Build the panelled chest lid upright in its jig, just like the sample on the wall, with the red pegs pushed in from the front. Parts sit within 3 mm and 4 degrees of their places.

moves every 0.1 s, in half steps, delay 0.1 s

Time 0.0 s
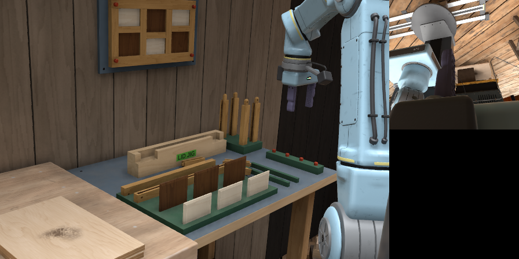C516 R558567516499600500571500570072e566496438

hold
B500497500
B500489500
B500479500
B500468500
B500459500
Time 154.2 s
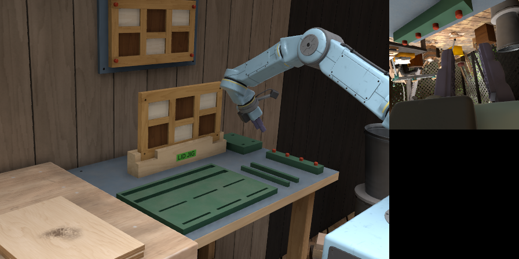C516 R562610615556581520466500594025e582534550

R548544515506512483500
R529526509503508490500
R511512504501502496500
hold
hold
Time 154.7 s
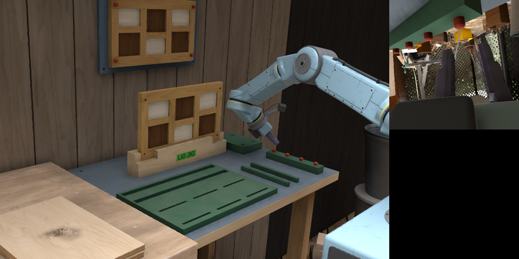C516 R573620619567572517475500597026e581544553

hold
R505522504500500500496
R508544507500500500494
R506538508
R500518506
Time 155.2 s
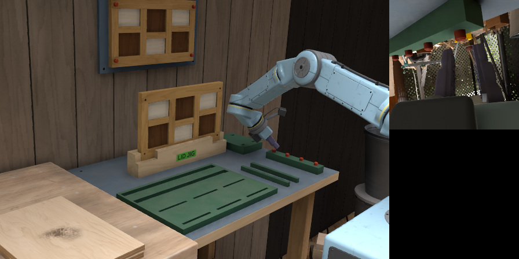C516 R574625620567572517475500597019e581548554

R499506504
hold
hold
R500500500502500501480
hold
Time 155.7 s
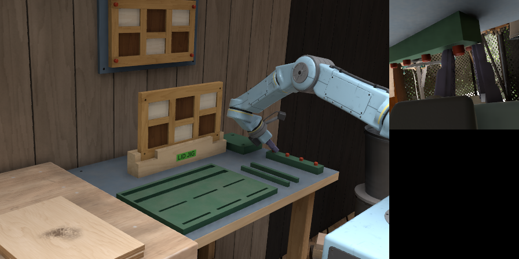C516 R574628621567572517475500597020e581550554

R500500500500500500500
hold
hold
hold
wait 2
R500478500
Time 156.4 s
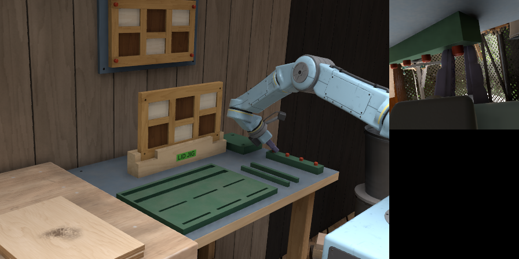C516 R574628621567572518475500597011e581550554

R499456497
R490444493501502504500
R477444486501506509500
R451450470506512521500e507448485
R425460453509516532500e509444484
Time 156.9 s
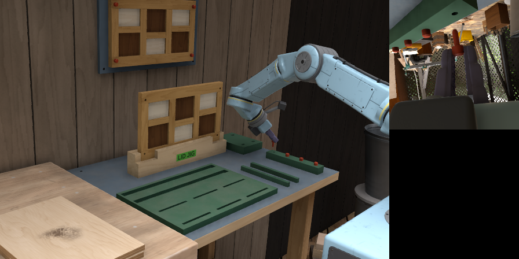C516 R571617619565574517477498597011e581542552

R414466447509518537500e508446482
R412466448509520538500
R412464448511522539500
R412464447512522542500
R410464446512522542500
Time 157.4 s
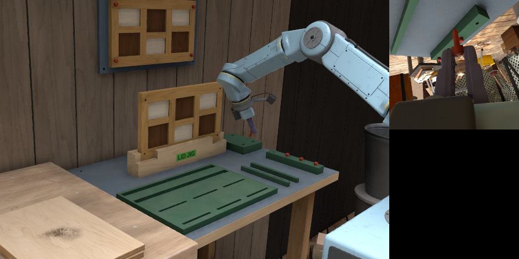C516 R549606605540590515497484599011e583527547

R412462448511522544500
R409464450511522544500e516462482
R411462450509522543500
R411462450511522544500
R410460448512520542500
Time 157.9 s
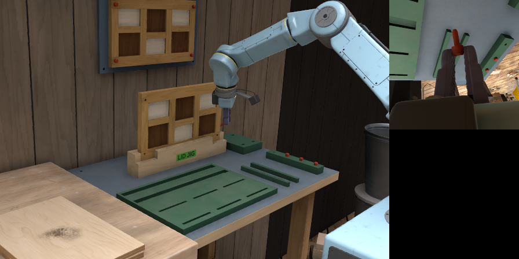C516 R524596591505598521526479594011e586515541

R410460448512520542500
R411460450511522544500
R413458451512522542500
R413458451510522541500e474474456
R412458448510520541500e465476451
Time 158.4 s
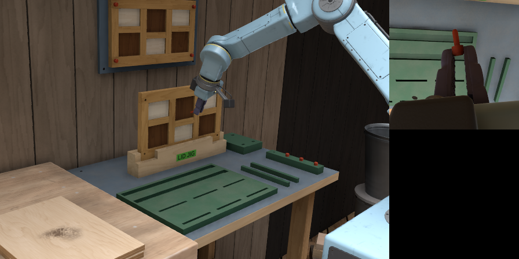C516 R500585577473590534552484584011e582506530

R415458452511520539500e456478440
R412460453511520537500e447486435
R415466462509518532500e444498440
R432486491506512521500e451516470
R451504514503506509500
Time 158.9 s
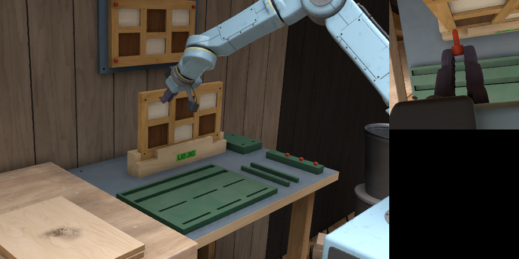C516 R476574564451573548569499572011e570501515

R476510517
R492504506
hold
hold
hold
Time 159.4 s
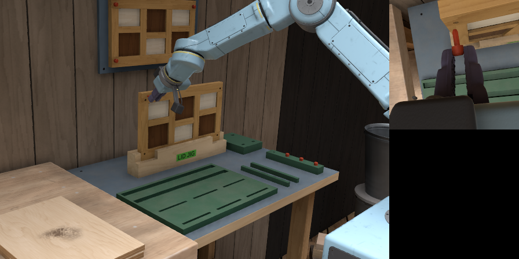C516 R469575566450570551571501570011e565506515

hold
R499512504
R496522507
R491518508
R491506510
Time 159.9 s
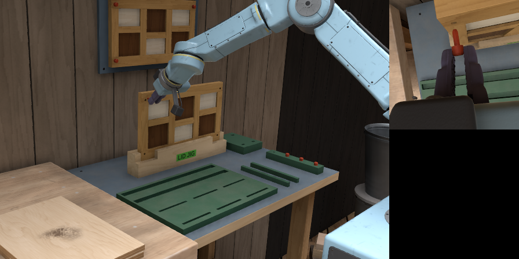C516 R469577566450570551571501570011e564507516

R490500511
R487500515
R484502516
R487500515
R493500508
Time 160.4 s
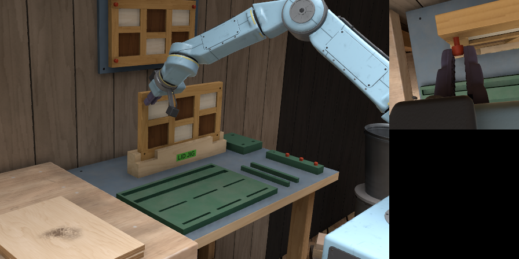C516 R465578570450570550571501570011e562512518

hold
hold
hold
hold
hold
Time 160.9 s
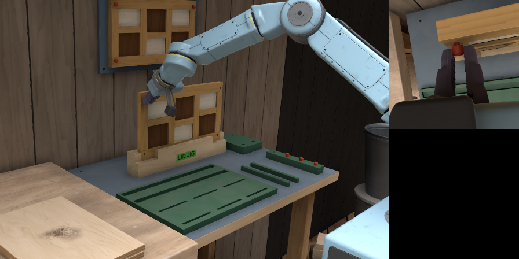C516 R465578571450570550571501570011e562513519

R499500502500500500510
R499500502500500500508
R500500500
hold
hold
R499500497
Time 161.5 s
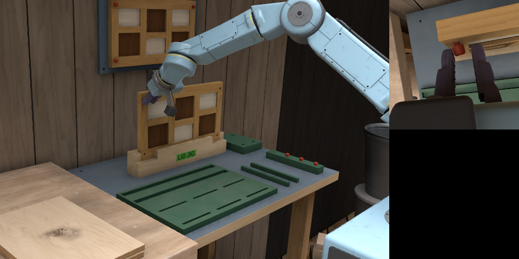C516 R464578571450570550571501570019e562513519

R500500494
R509500486
R521500481
R524500491
R520500509
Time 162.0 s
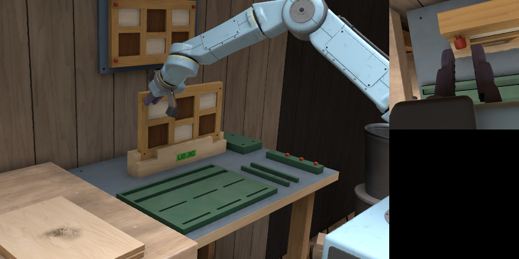C516 R467578568450570551571501570019e562510517

R510502516
R498500514
R491502510
R491502508
R496500505
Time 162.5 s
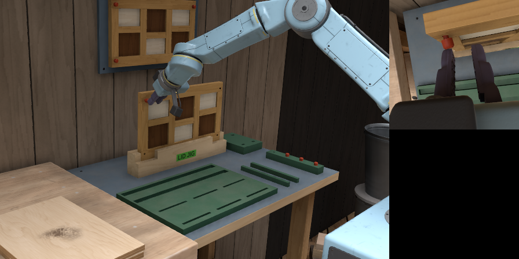C516 R468578571450570550571501570019e564510518

hold
R499500502
hold
hold
R503500497
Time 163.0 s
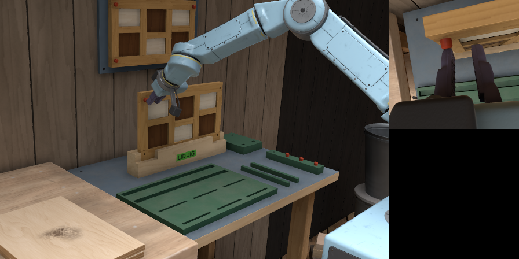C516 R467579572450570550571501570019e563511519

R506500494
R516490482
R531480468
R558488470496498492500
R581504488491494482500
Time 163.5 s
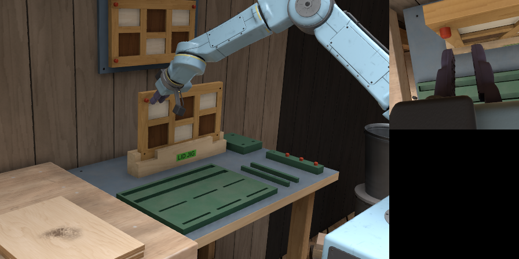C516 R471576568450570551571501570019e566505515

R594524515485492474500e568486549
R595538531481490469500
R594546541477490465500
R594548541477490465503
R594548541477488465500
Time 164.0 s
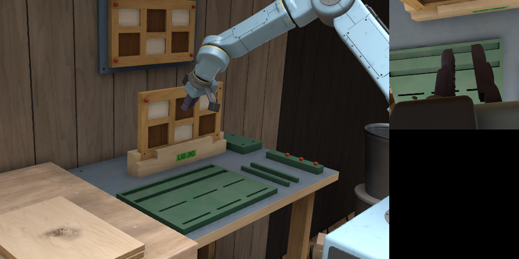C516 R496583572466586537565494575019e581503527

R594548541478488464500
R594546541478490464500
R595544539478490464500e520538542
R595542539478488464500e512542542
R596542541479488462500e504542535
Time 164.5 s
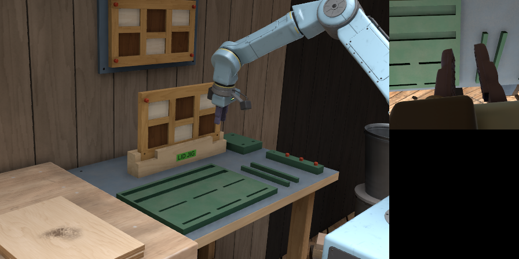C516 R521595583494599515554490584022e590511539

R594542541479490462500
R594542541479490462500
R595540539478488464500
R595540539478488464500
R596540541480488464500
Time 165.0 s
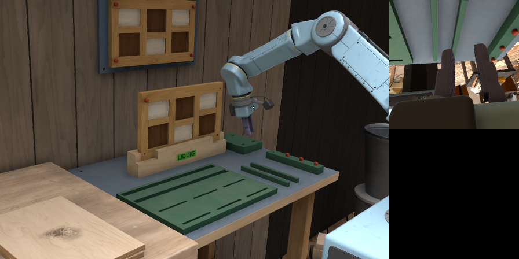C516 R547607594528596496541492591022e589523548

R592538542480490464500
R593538543480490464500
R590538541481490467500
R576530533486490472503e498562520
R557522525490492480503
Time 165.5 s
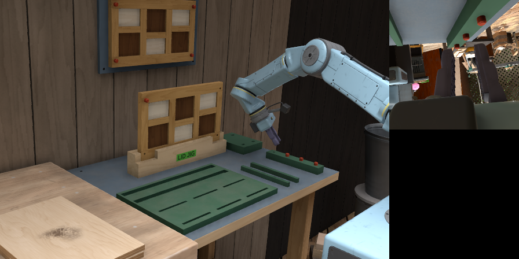C516 R573618606558579483530498595022e586541554

R533512515494496487500
R511504506
hold
hold
hold
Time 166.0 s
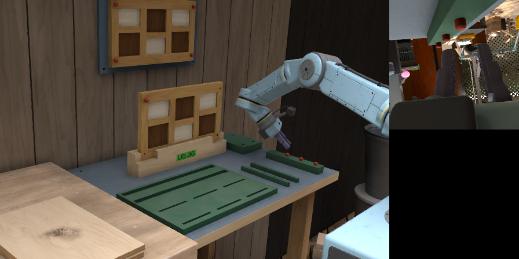C516 R581621609567572481527500596025e586548556

hold
R506522502500500500497
R511542504500500500495
R509538505
R503518505
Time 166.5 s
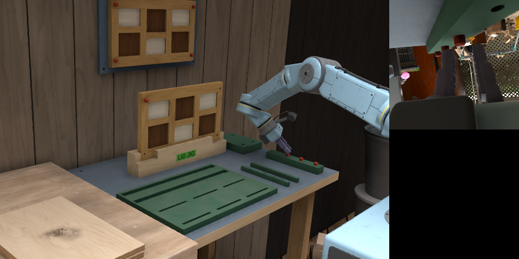C516 R583626610567572481527501596020e586551557

hold
R499502502
R500502500500500500480
hold
R500500500
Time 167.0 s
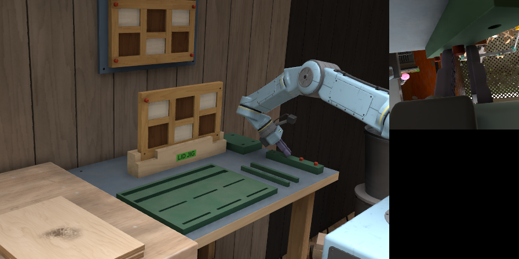C516 R583628610567572481527500596012e586554558

hold
hold
hold
R500478500
R500456500
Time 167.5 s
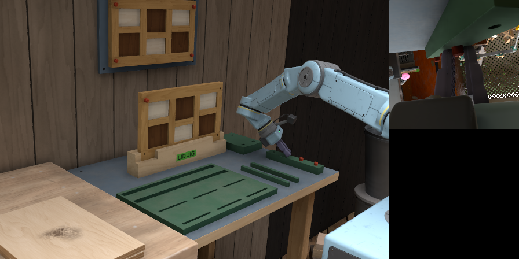C516 R583627610567572481527501596011e586554558

R491440501504502506500
R480440502508504515500
R462442507516508528500
R446446510524512541500
R438448511528514549500e552428494
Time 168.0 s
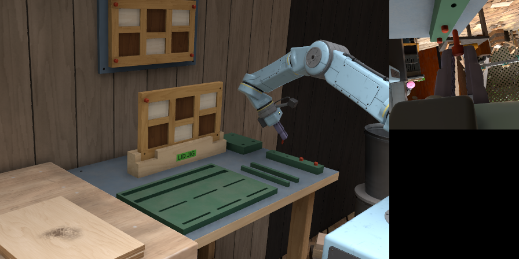C516 R576612611554583486531496595011e589540555

R438450510528516549500
R438450510528516549500
R438452511528514549500
R439450512528514549500
R441448513528516551500
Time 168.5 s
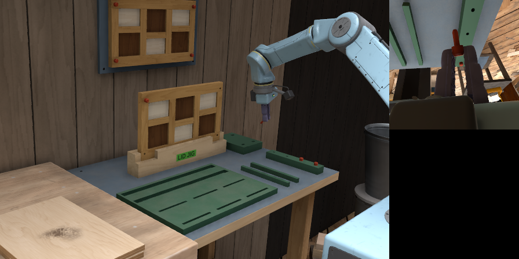C516 R559598614510599506548489587011e602522552

R439448512528516551500
R441446513530514550500
R439444512530514550500e537466483
R437442513528514549500e528472484
R436444517526514548500e507476483
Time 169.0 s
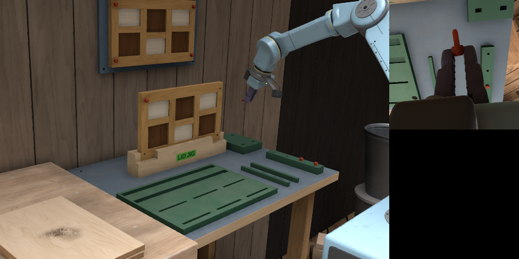C516 R543582617468589534564493577011e614511547

R434450521525514546500e488482484
R443472526519510531500e476502496
R457500528510504514500e471522512
R477510520e482518511
R491504508501500503500e492506504
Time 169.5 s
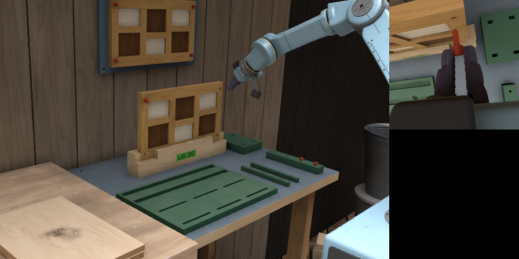C516 R528575623450570550571500570011e611509545

hold
hold
hold
hold
R497512503
R493522508502500501500
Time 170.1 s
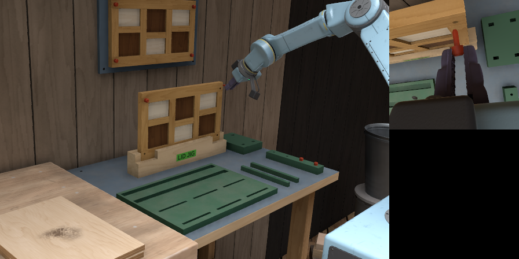C516 R528575624449569551571501570011e610510546

R491518510
R491506508
R491500510
R487500515
R484500516
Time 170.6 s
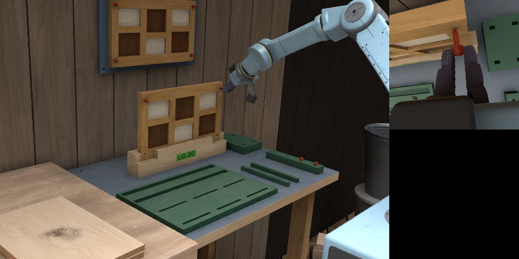C516 R526578626449569551571500570011e607514547

R485500514
R491500508
R497500503
hold
hold
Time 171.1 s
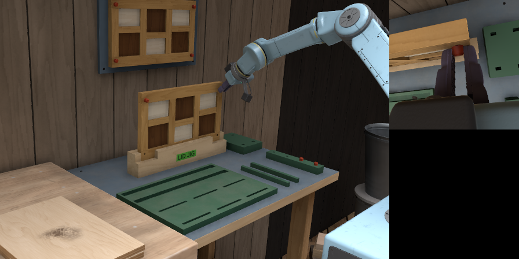C516 R523578629449569551571501570011e605517549

R500500500500502500500
R498500499500506500510
R498500499500504500508
hold
hold
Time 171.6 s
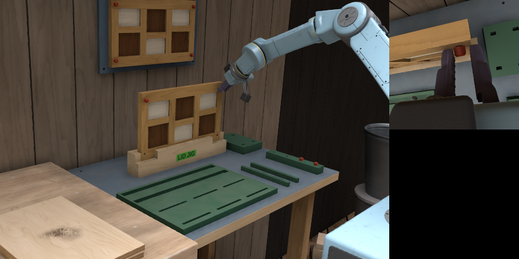C516 R522578629450569553573501569019e603516548

R500500500
hold
hold
R501500498
R502500492
R515496480
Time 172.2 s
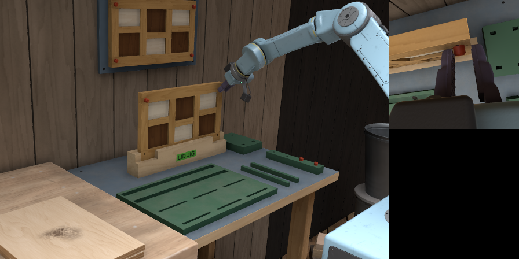C516 R523578629450569552573501569019e604516548

R532492464499500497500
R555496454493498489500
R573510450486494479500
R574532459477490465500
R571552468472488455500
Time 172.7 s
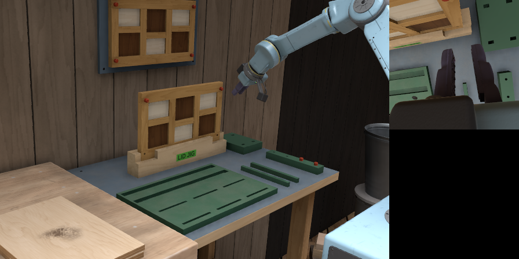C516 R536579618457578546571497571019e611507543

R564560477470486450500
R566560477468486448503e487532521
R564554477468488450500
R564554477468488450500
R562552476468486448500
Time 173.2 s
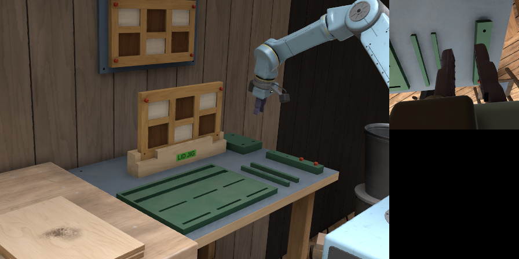C516 R554594611495598518558488581022e611512547

R564550477468486448500
R564548478470486450500
R564548478470486450500
R564548478468486448500
R564548478468486448500
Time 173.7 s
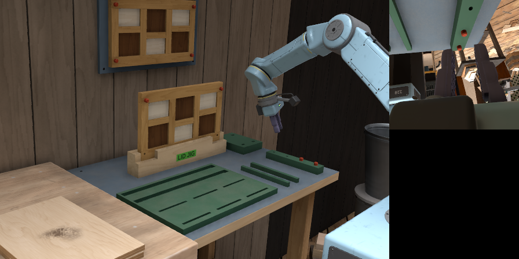C516 R572608605540591493541489591022e598523551

R566548477468486450500
R566546479471488453503e462566513
R554540484477490459503e469560511
R540530488483492469500
R520516492488496484500
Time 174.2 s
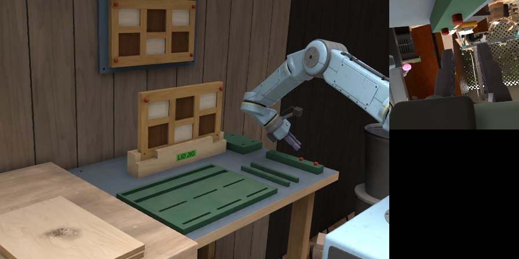C516 R589619600575563479528499596025e587540554

R508506496496498494500
hold
hold
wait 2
R506522500500500500497
R512540502500500500495
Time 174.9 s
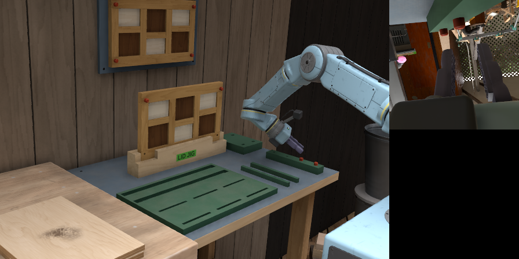C516 R590621600578559478526501596025e585543555

R511536504
R504518506
hold
hold
R500500500
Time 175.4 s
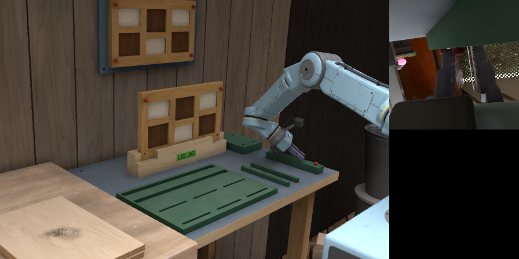C516 R592628600578559478526501596020e586548556

R500500500500500500480
hold
hold
hold
hold
